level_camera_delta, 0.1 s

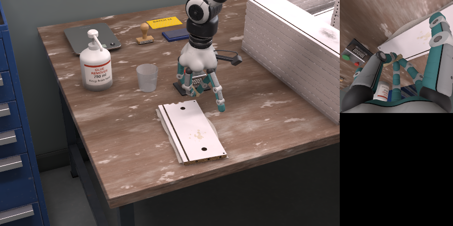R 73 693 1087, -4 100 9, -93 -1 -36, 9, tips 0 -11 147, 97 -32 140, 8 11 146, -7 11 147, -97 -31 141. Camera 797, 0 58 82, 100 0 0

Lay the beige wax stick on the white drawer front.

R492519452499500500491t500505497i500500500m499497498r502497498l500500500
